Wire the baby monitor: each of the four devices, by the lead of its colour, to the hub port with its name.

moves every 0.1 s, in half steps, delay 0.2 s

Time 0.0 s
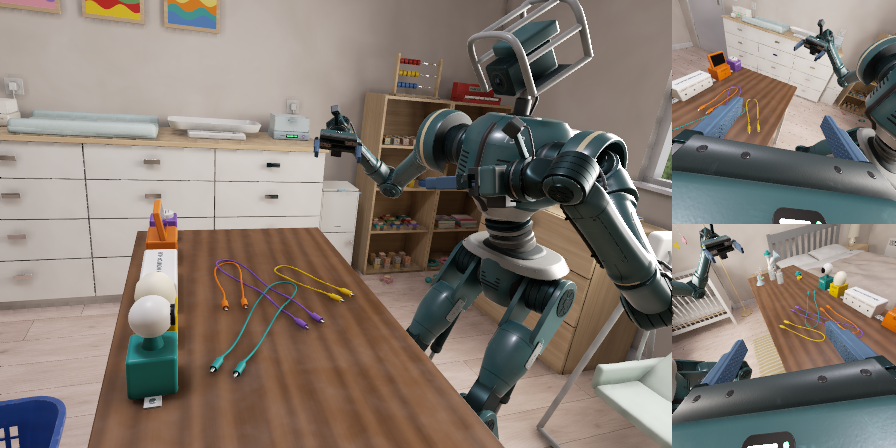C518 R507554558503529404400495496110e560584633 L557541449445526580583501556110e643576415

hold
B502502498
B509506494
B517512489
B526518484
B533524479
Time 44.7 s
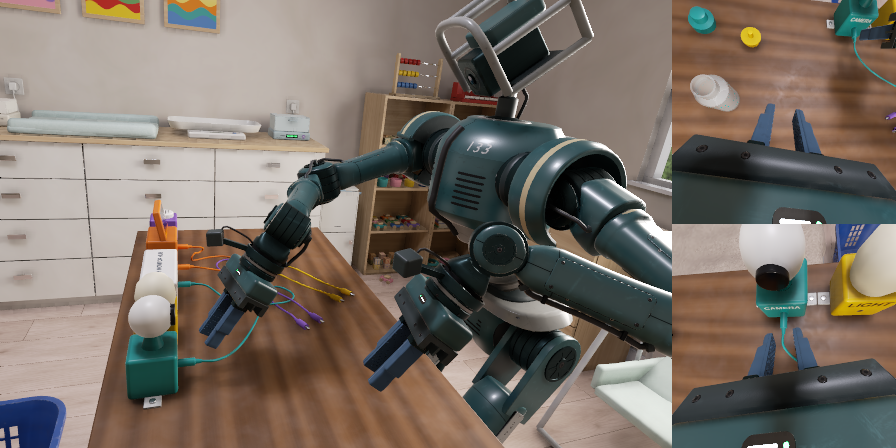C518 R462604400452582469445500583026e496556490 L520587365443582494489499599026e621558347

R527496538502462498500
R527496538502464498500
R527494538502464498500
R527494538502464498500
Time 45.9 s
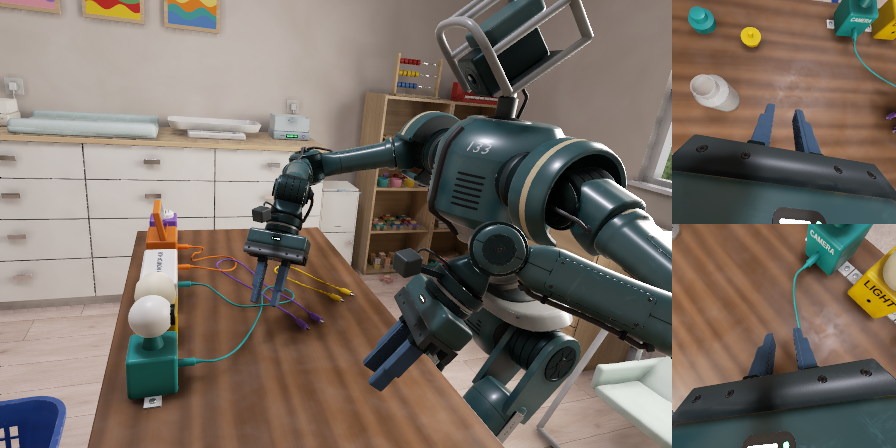C518 R480601426492583445401500514026e488556530 L520587366443582494489499599026e621558347

R528510536502464500500
R527510538502462498500
R525510538502462498500
R525510538502462500500
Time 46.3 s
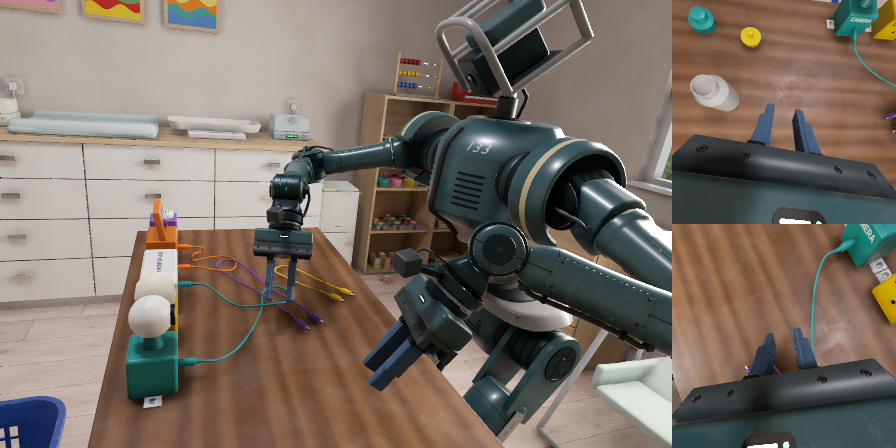C518 R486603434507583445401499487026e489557539 L520587365443582494489499599026e621558347

R525508538502462500500
R525508540502462498500
R525510540500464498500
R525510538500464500500
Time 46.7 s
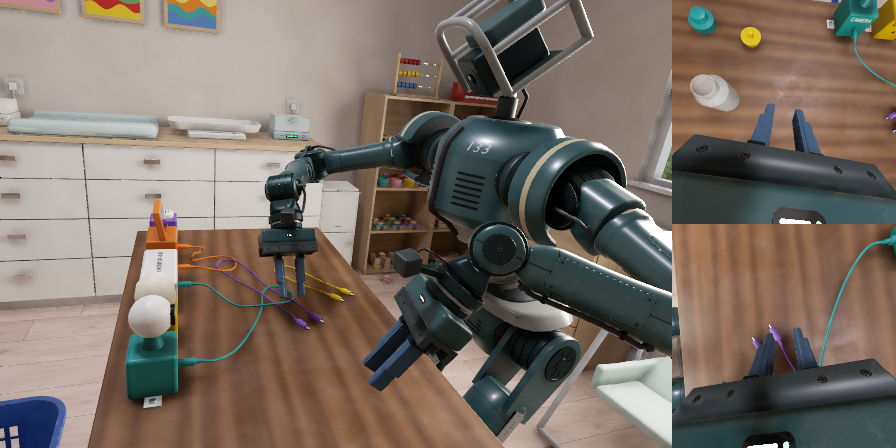C518 R492605443522584450409500459026e490557544 L520587365443582494489499599026e621558347

R524508535502466500500
R518506531502472500500
R513506522500480500500
R506504513500488498500
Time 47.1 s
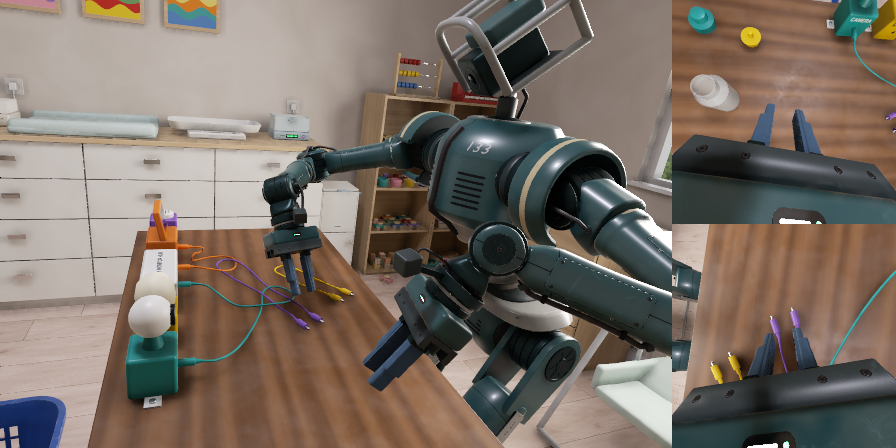C518 R497607451534584457422500437026e491558548 L520587365443582494489499599026e621558347

R501502504
hold
hold
hold
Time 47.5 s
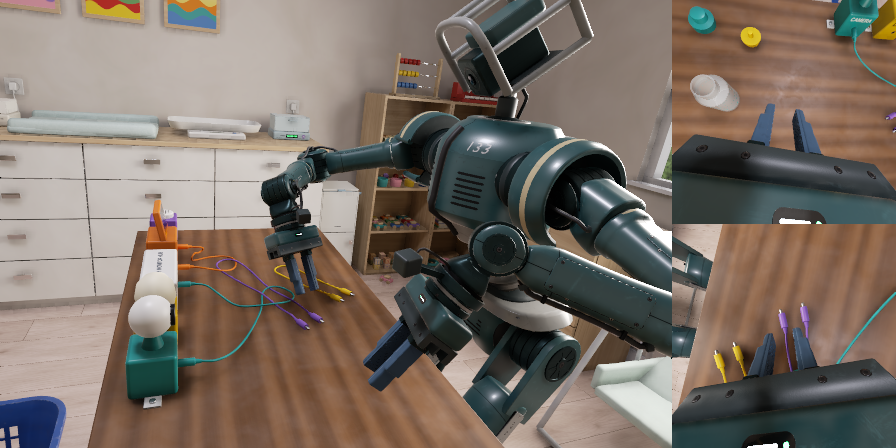C518 R498607453538583460427500431026e492558549 L520587365443582494489499599026e621558347

R507510495
R514522488500498502500
R519534478500496502500e497510479
R521540475500496500500
R516540482
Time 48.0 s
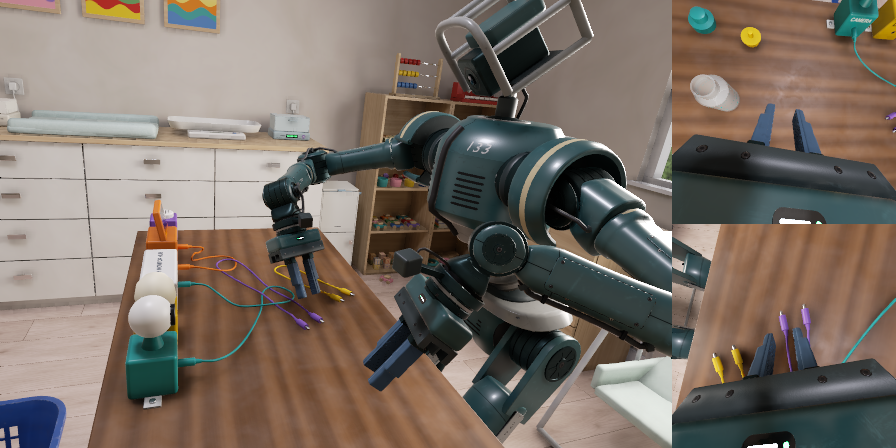C518 R500610452538584460428500431026e492559548 L520587366443582494489499599026e621558347

R509532489
R504520497
R502510498
hold
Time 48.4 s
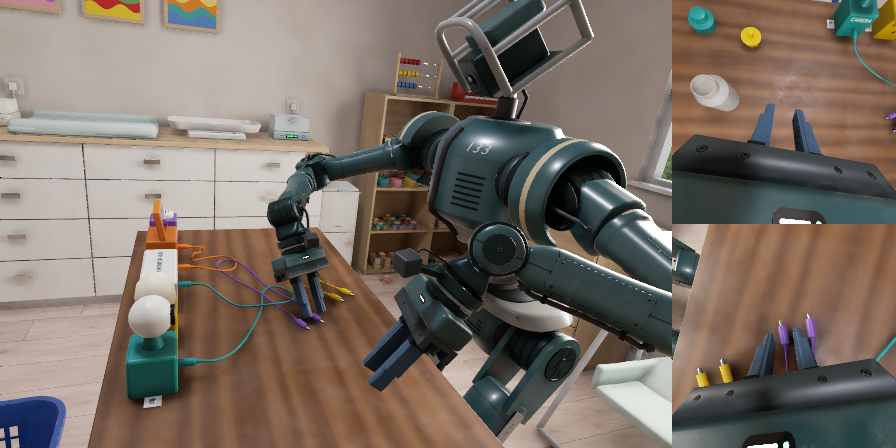C518 R503618448539584461429500430026e492563543 L520587365443582494489499599026e621558346

R500504500500500500474
hold
hold
hold
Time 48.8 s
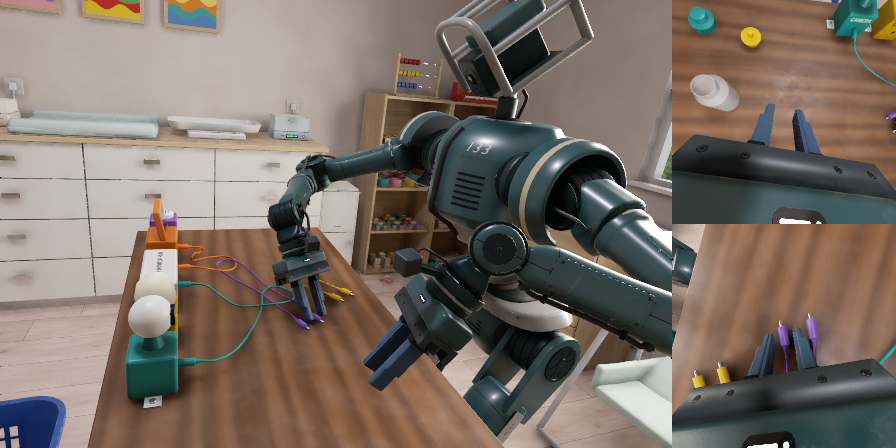C518 R504619448539584461429500430024e492563543 L520587366443582494489499599026e621558346

hold
hold
R500502500
R500494500500504500500
R498480500500510500500
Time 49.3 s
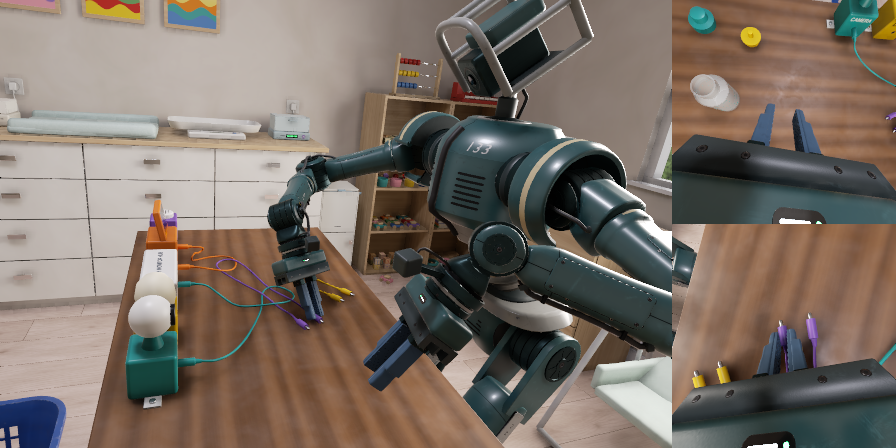C518 R504619448539584461429500430011e492563543 L520587366443582494489499599026e621558346

R494462499500518500500
R488454502500526500500
R477462507500532500500
R466474512500534500500
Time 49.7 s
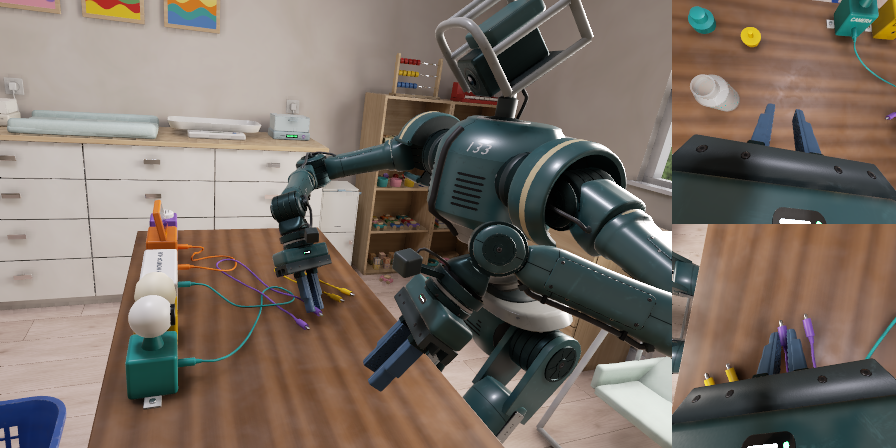C518 R503613448535584457422500437011e491561545 L520587365443582494489499599026e621558346

R460484515500536500500
R456492516500538500500
R453494518500538500500
R453494518500536500500
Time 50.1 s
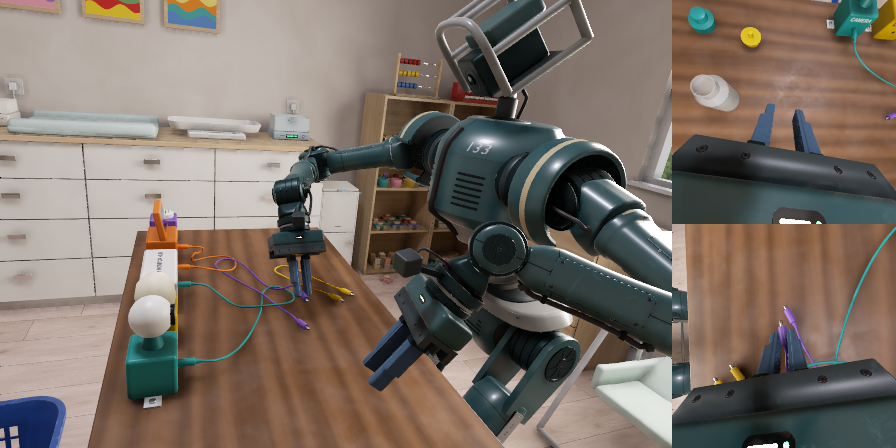C518 R495608450522584450408501460011e492558551 L520587365443582494489499599026e621558346

R453492518500536500500
R453492520500538500500
R455492520500538502500
R455494520500536502500
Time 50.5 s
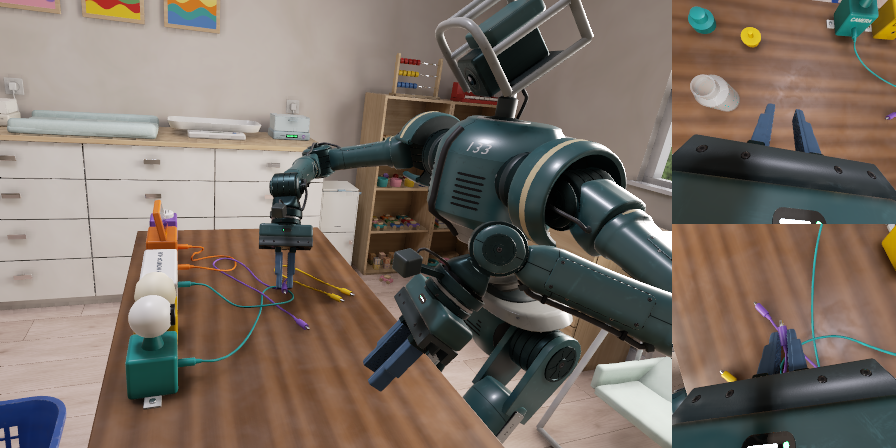C518 R485606454508584446401501487011e494556557 L520587365443582494489499599026e621558346

R453494518500536500500
R453496520502538500500
R455500520502538500500
R455502520500538500500e501494506
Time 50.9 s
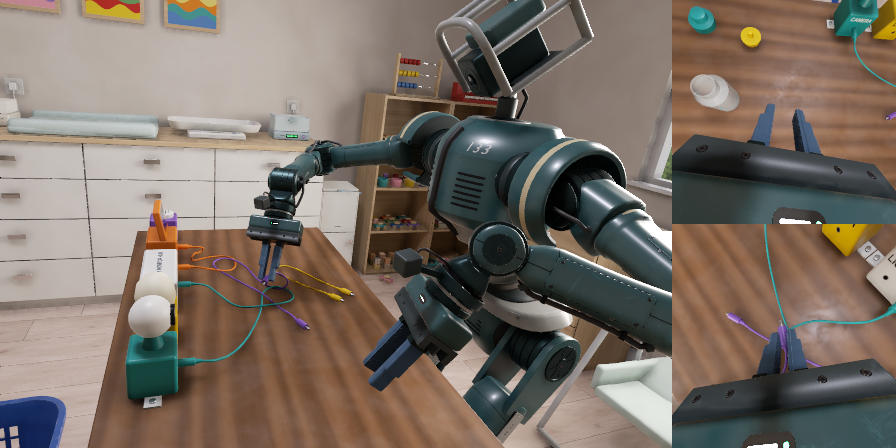C518 R474605459493584447401501516011e496555561 L520587365443582494489499599026e621558346

R455504522500538500500
R455506522500538500500
R455506522500536500500
R457506521500536502500
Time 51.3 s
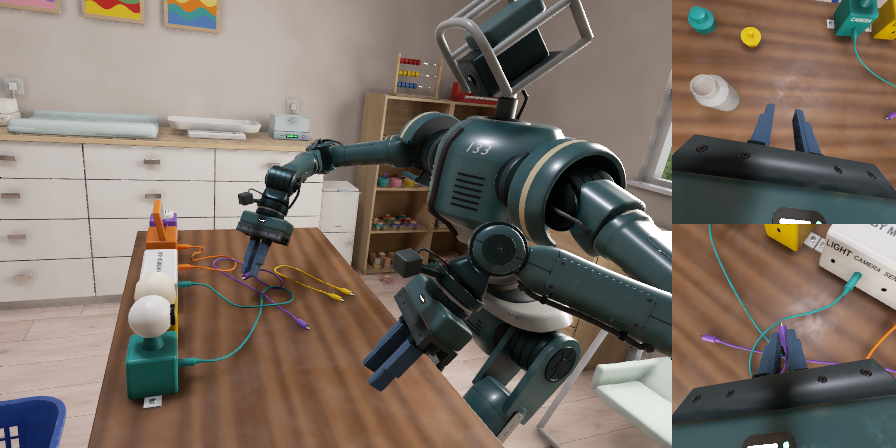C518 R465606463478585452410501543010e496554562 L520587365443582494489499599026e621558346

R457506521500538502500
R457506523500538500500
R457506523500538500500
R457506523500536500500
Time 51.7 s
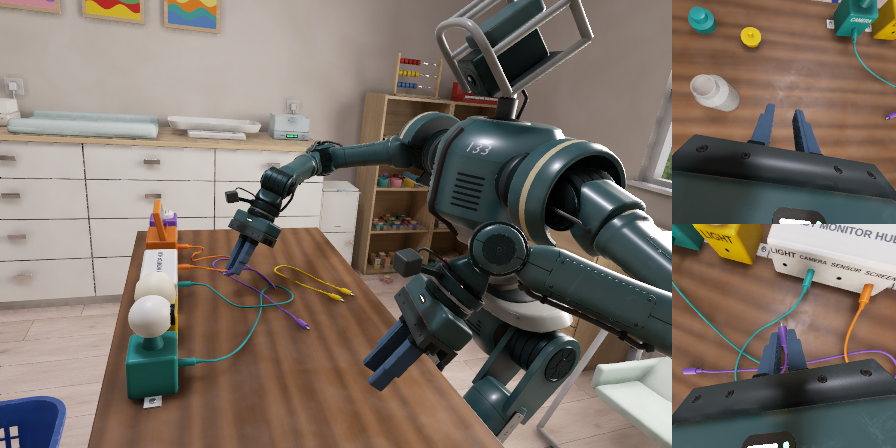C518 R455607468465585460425501567010e496556562 L520587365443582494489499599026e621558346

R457506521500536500500
R457508519500536500500
R460516513500534500500
R461520505500530500500
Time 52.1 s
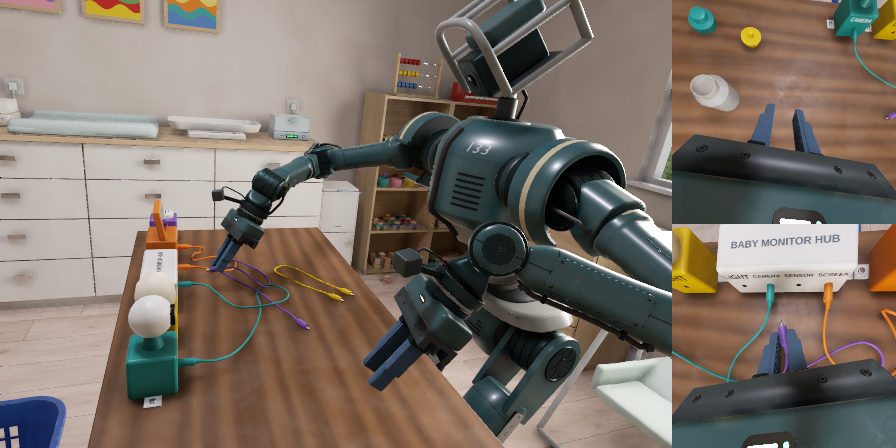C518 R445609473456585471447501585010e495557559 L520587366443582494489499599026e621558346

R470518498500520500500
R478512497502512502500
R490506499
R498502500500502500500
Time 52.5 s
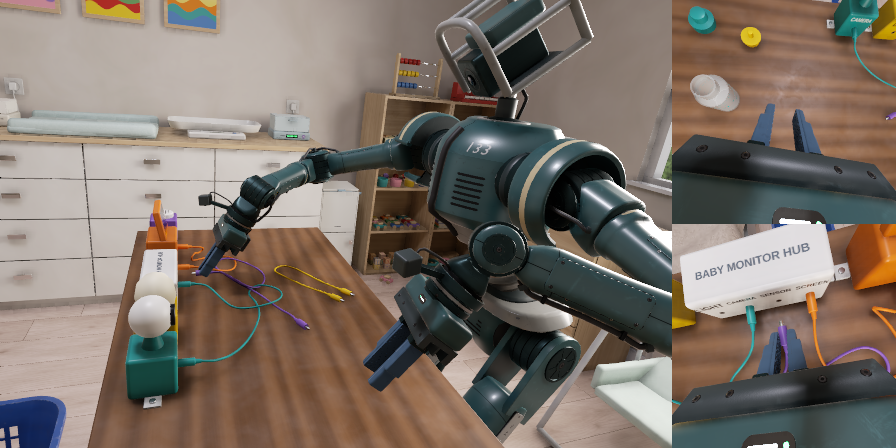C518 R437613473451585481464501593010e494560553 L520587365443582494489499599026e621558346

hold
R500500500
R498500500
R492500497
R485500494
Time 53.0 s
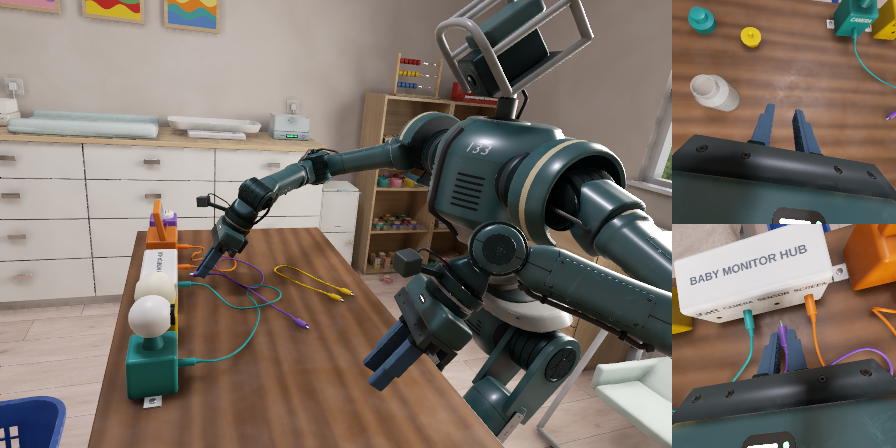C518 R437614473451585482466500594011e493560552 L520587365443582494489499599026e621558346

R479498493
R475498491
R477500491e492492483
R479500493
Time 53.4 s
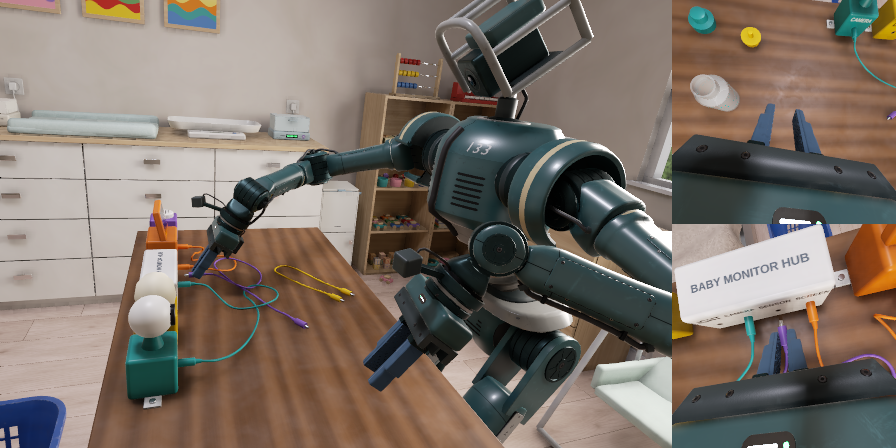C518 R434614472451585482466500594011e492560550 L520587365443582494489499599026e621558346

R479498493
R477496493
R475496493
R477496493
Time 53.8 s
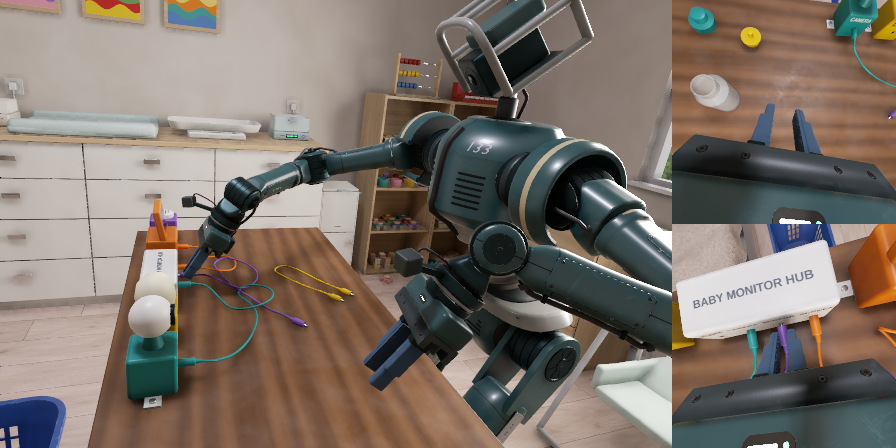C518 R430614471452586482466500594011e491559547 L520587366442582494489499599026e621558346

hold
R481494493497500506500
hold
hold
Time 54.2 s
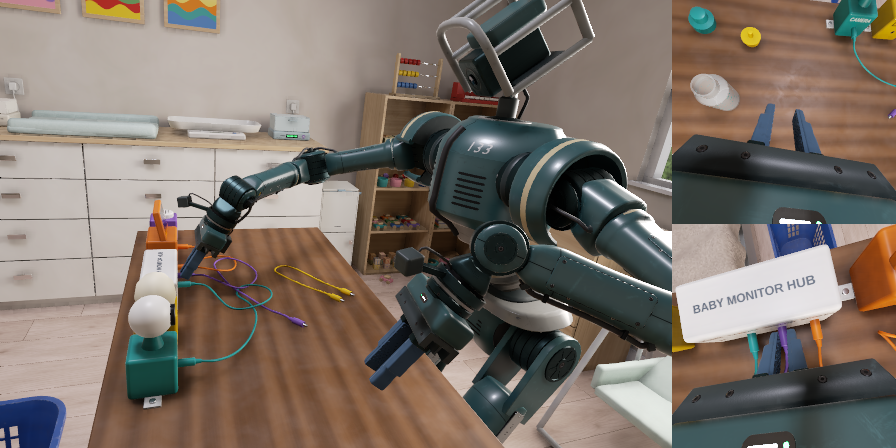C518 R429614470453587483466500594011e491559545 L520587366442582494489499599026e621558347

R486496496
R494498499
R498498500
R502500500
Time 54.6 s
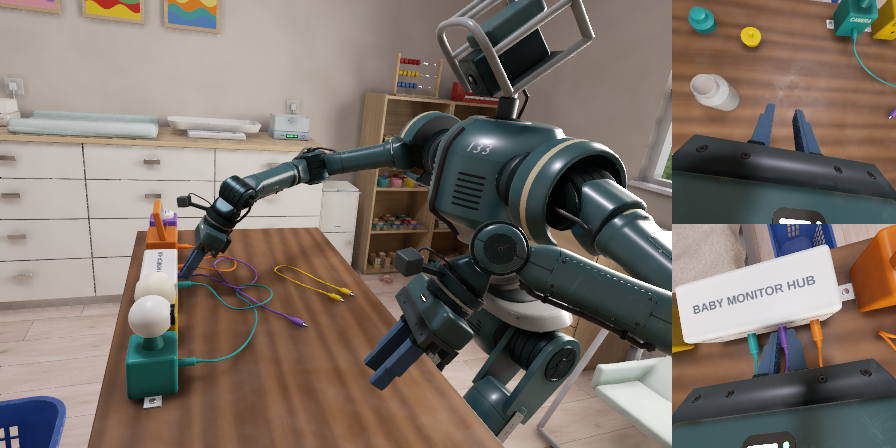C518 R428614470453587483466500594011e491559545 L520587366442582494489499599026e621558347

hold
hold
hold
hold
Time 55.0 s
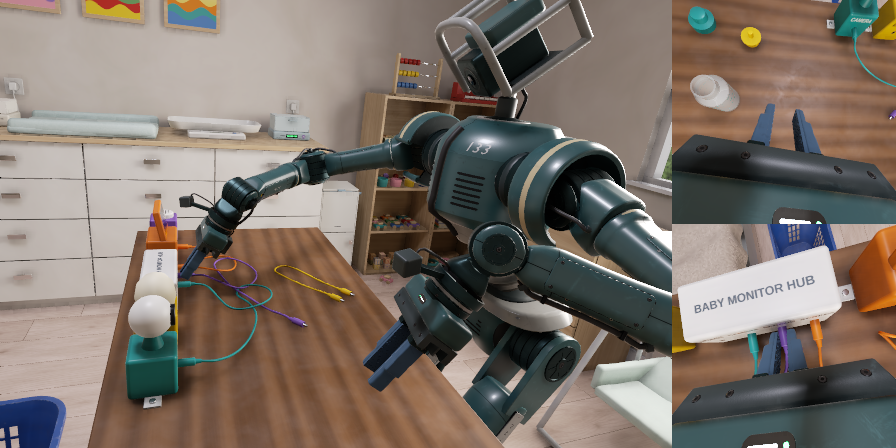C518 R429614470451585482466500594011e491559546 L520587365443582494489499599026e621558346

R502500500500500500515
hold
hold
hold
R502494502500498500500
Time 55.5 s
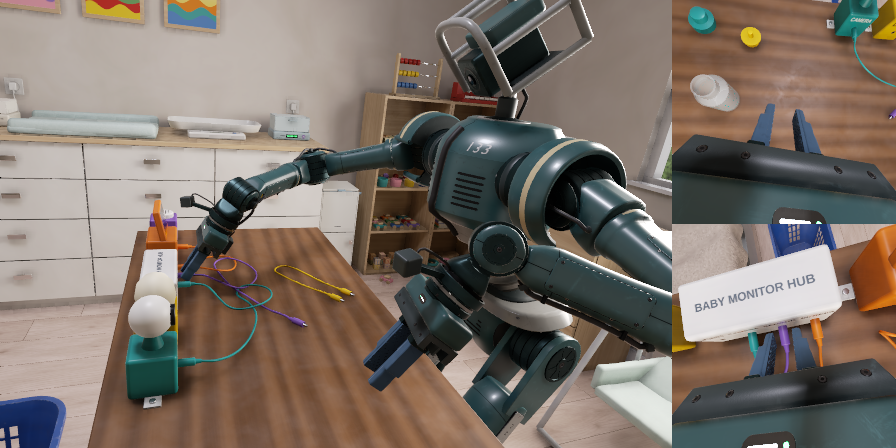C518 R429614470451585482465500594026e491559546 L520587365443582494489499599026e621558346

R508484503500494500500
R518472502500486500500
R528462502500478500500
R533464496500472500500
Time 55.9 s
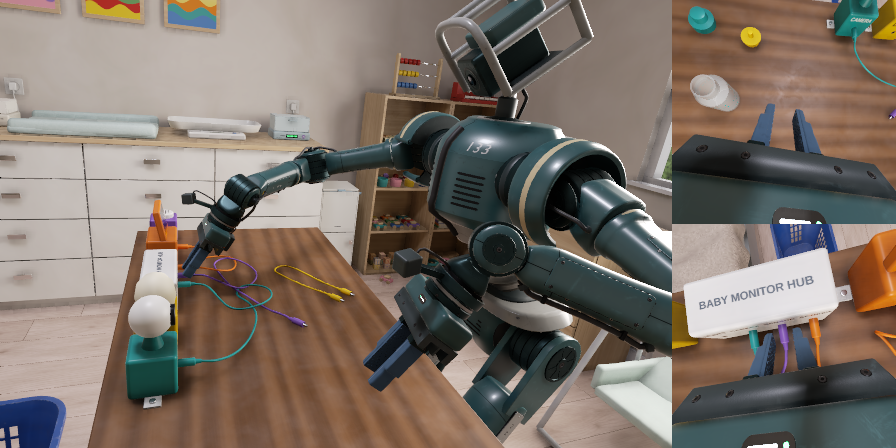C518 R430611471451585480462500593026e491558548 L520587365443582494489499599026e621558346

R534474488500468500500
R535484482500464500500
R535490480498462500500
R535494478498462500500
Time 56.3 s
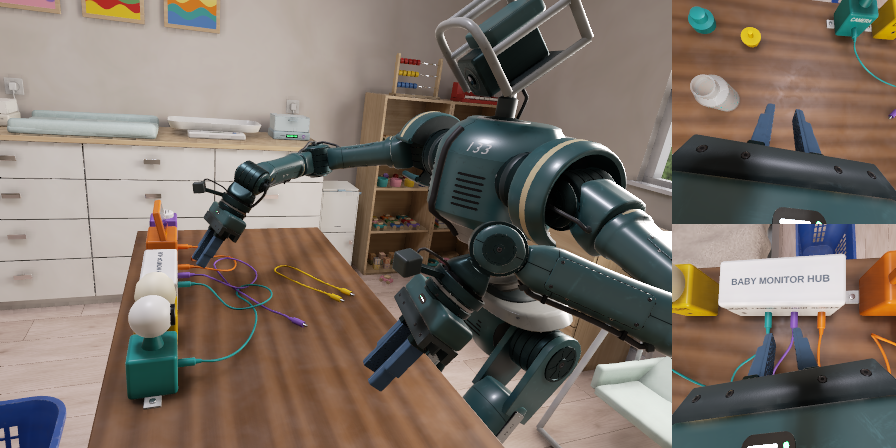C518 R437605469457585470443500582026e492555554 L520587365443582494489499599026e621558346

R535496478500462498500
R535496478500460498500
R535496480498460500500
R535496480498462500500
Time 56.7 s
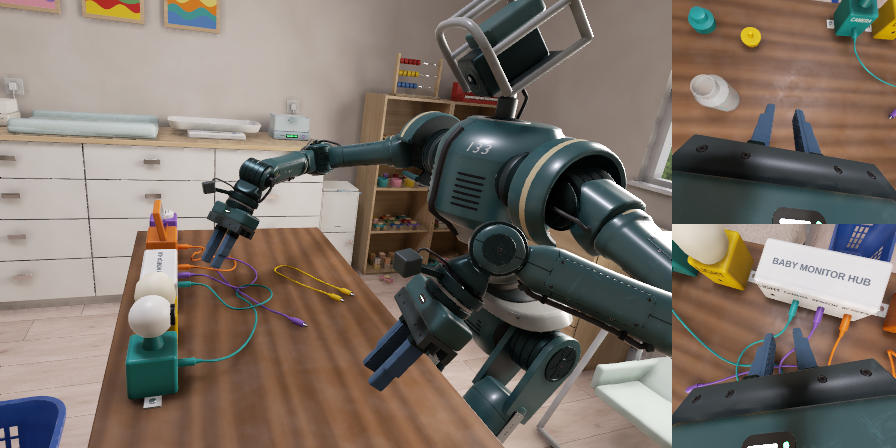C518 R445603465468585458422501562026e493555557 L520587365443582494489499599026e621558346

R537496479500462500500
R537494479500460500500
R537494481500460500500e497494496
R537496483498462500500e497494496
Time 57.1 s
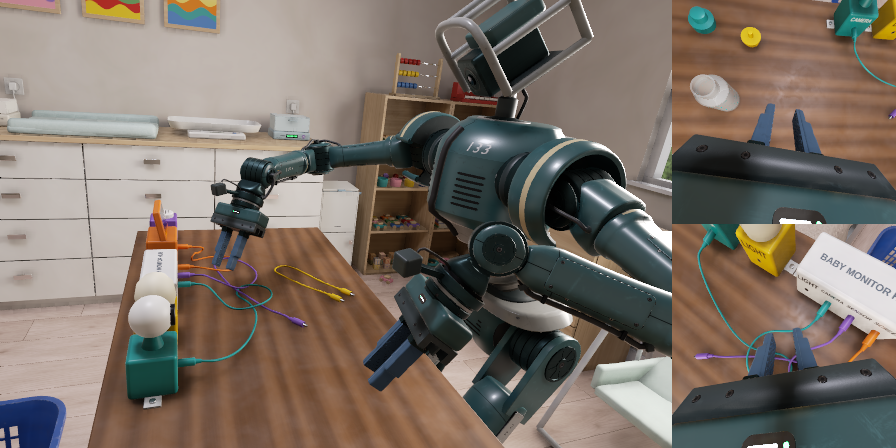C518 R453602460481584449407501537026e494555557 L520587365443582494489499599026e621558346

R537500483498462500500
R535502482500460500500
R535504482500460500500
R534508484500462500500
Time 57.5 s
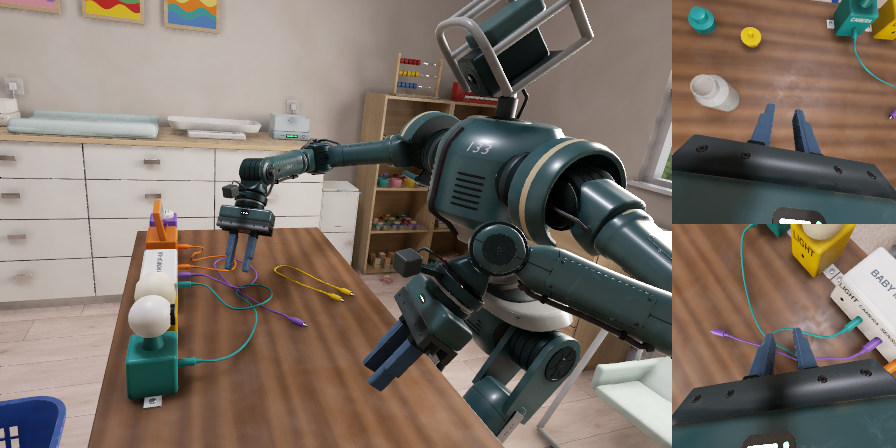C518 R461601457497583445400501508026e493554556 L520587366443582494489499599026e621558346

R534510486498462500500
R532510486498462500500
R532508486500460500500
R532508486500460500500
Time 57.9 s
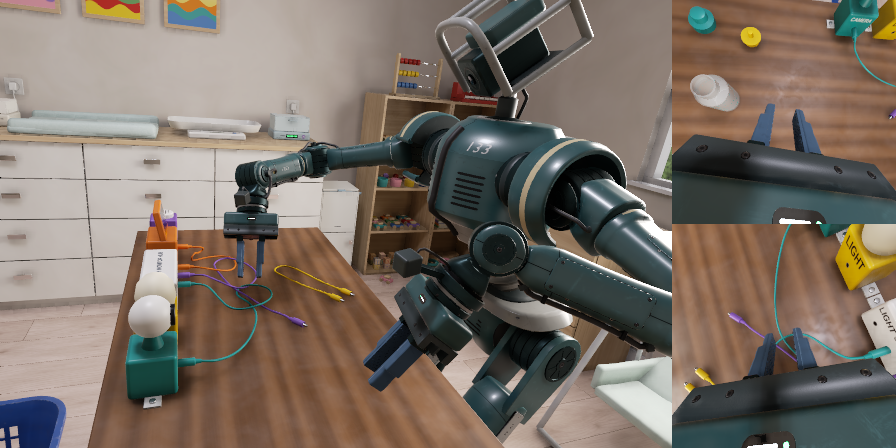C518 R468603453513583445402501479026e492556552 L520587365443582494489499599026e621558347

R532508486500462500500
R532508488500462500500
R534508488500462500500
R534508488498462500500
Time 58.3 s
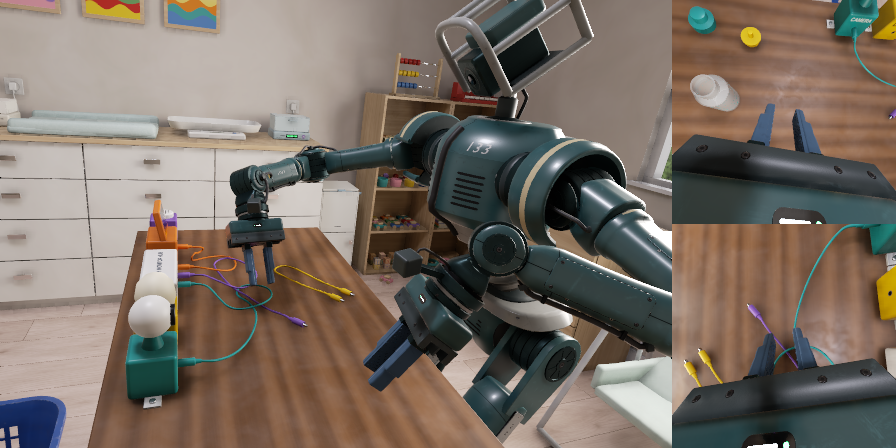C518 R476604450528583451413501451026e491558547 L520587366443582494489499599026e621558346

R532510488498462500500
R530508488500462500500
R530508490500464500500
R523506491500470500500
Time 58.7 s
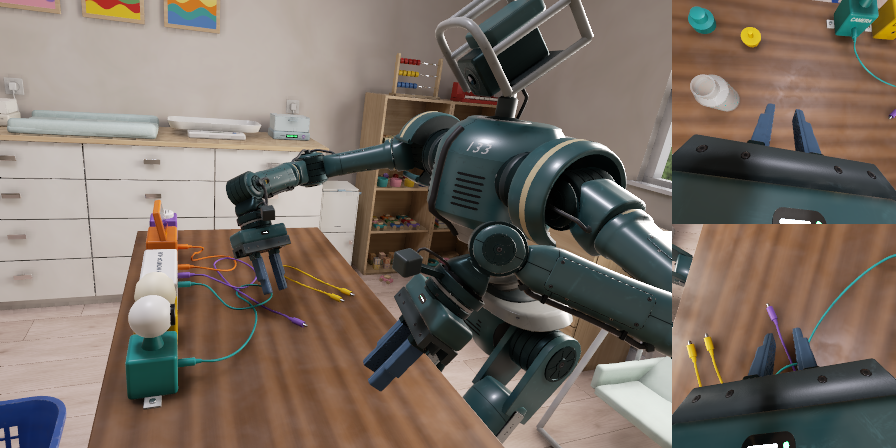C518 R483606448541582460431500428026e490559540 L520587366443582494489499599026e621558346

R517506494500478500500
R508502497500488500500
R504500499
hold
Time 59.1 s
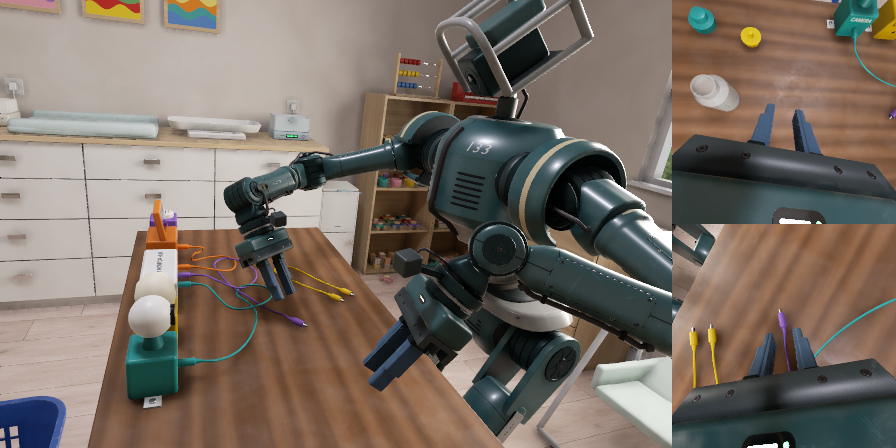C518 R487608446548582469447500415026e489560533 L520587365443582494489499599026e621558346

hold
R507510495500500500500
R517522490
R526534485
R530540484
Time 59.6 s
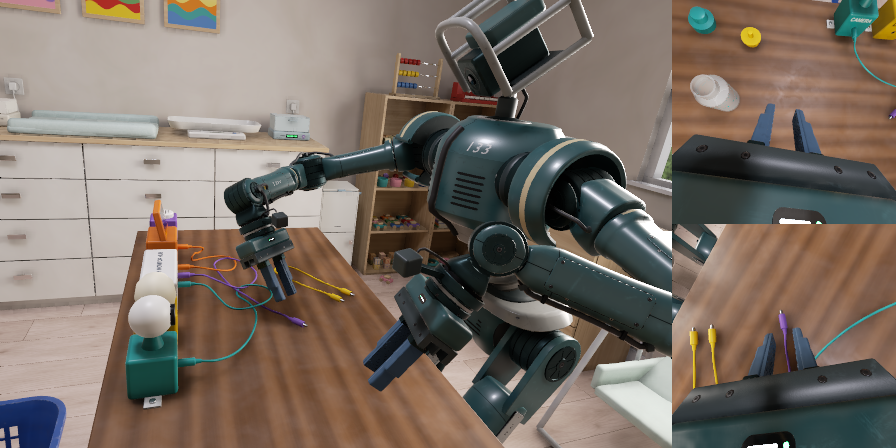C518 R488608446549582470448500415026e489560532 L520587365443582494489499599026e621558346

R524540485
R513532492
R504520497
R502510498
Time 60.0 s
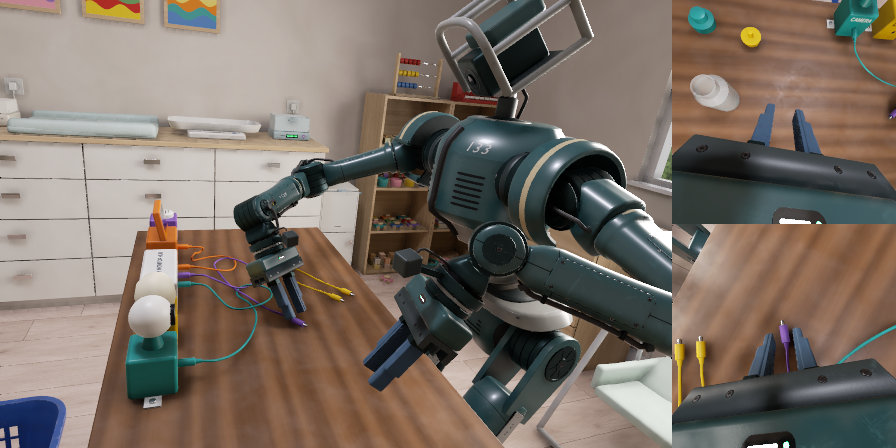C518 R494616442549582470448500415026e490564530 L520587365443582494489499599026e621558347

R500506500
R500504500500500500474
hold
hold
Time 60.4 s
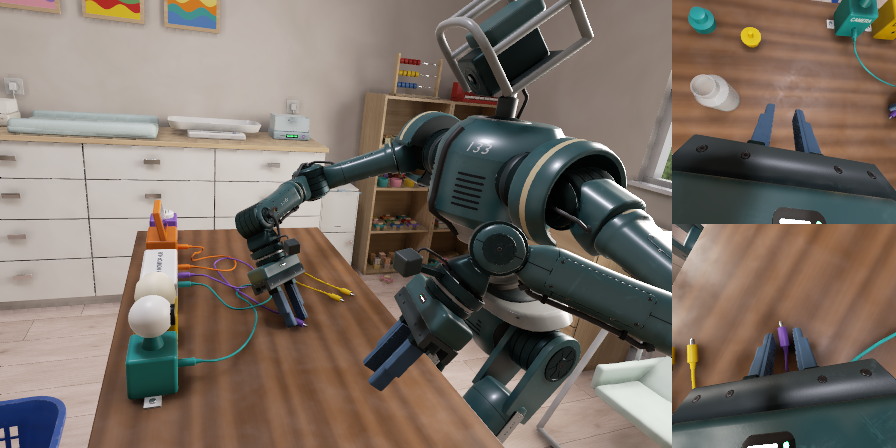C518 R495619442549582470448499415026e491566530 L520587366443582494489499599026e621558347

hold
hold
hold
R500502500
R500492498500504500500
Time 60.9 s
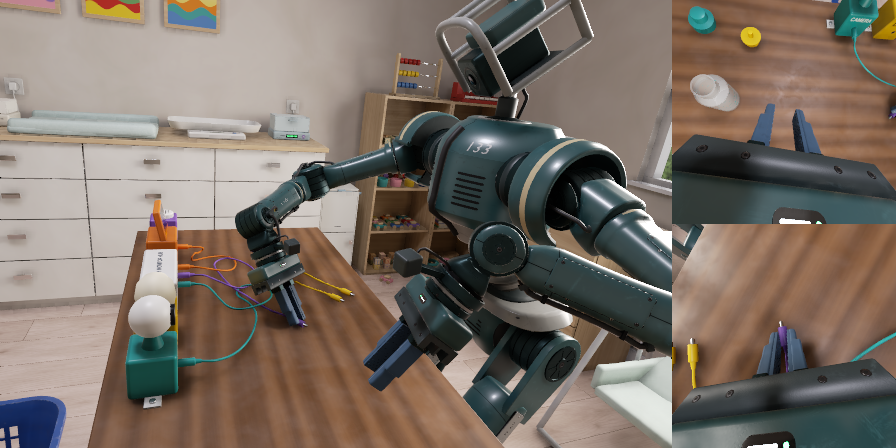C518 R495619442549582470448500415011e491566530 L520587366443582494489499599026e621558347

R498478500500510500500
R493460507500520500500
R486454516500528500500
R472464533500532500500
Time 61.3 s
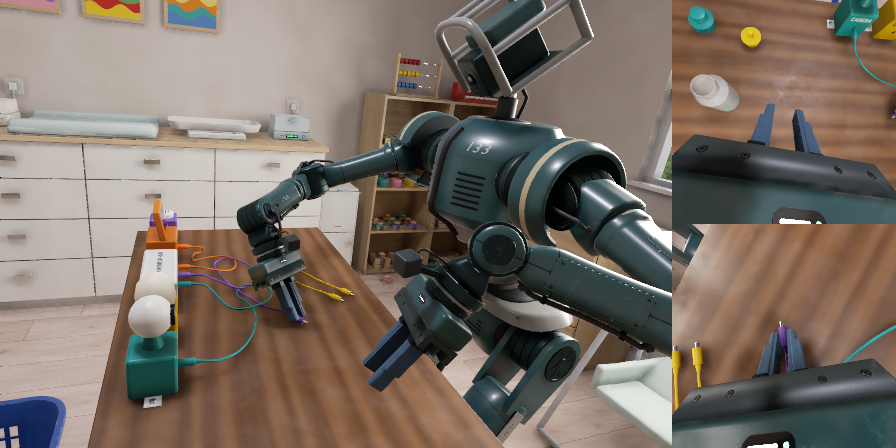C518 R494616442547582467443500418011e490565531 L520587365443582494489499599026e621558347

R459478549500536500500
R452486562500538500500
R449492568500538500500
R447494568500538500500
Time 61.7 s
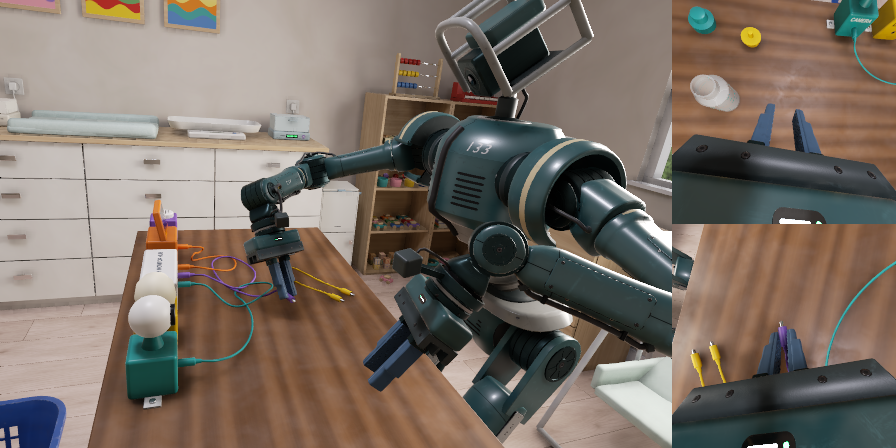C518 R487609450537582457424500435011e491561543 L520587365443582494489499599026e621558347

R447494568500538500500
R449494570500538500500
R449494570500538500500e528478562
R447494570500538500500
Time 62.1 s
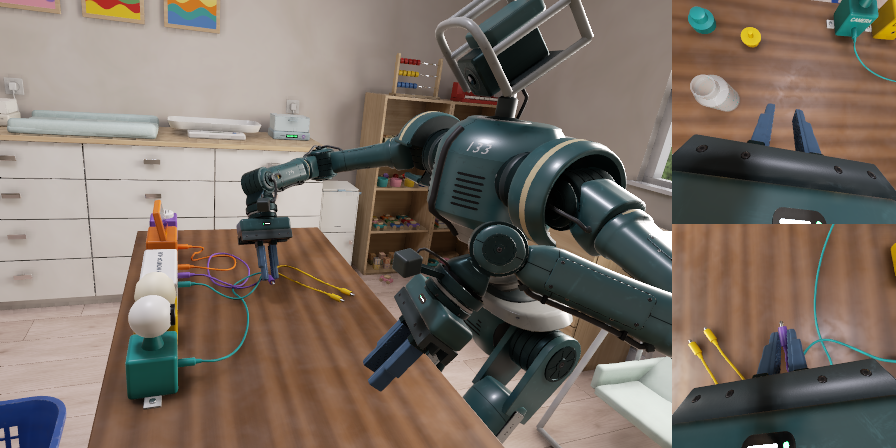C518 R476607465523582448408500460011e496559559 L520587365443582494489499599026e621558347

R445494569500540500500
R447494570500540500500
R449494570500538500500
R447496570500538500500
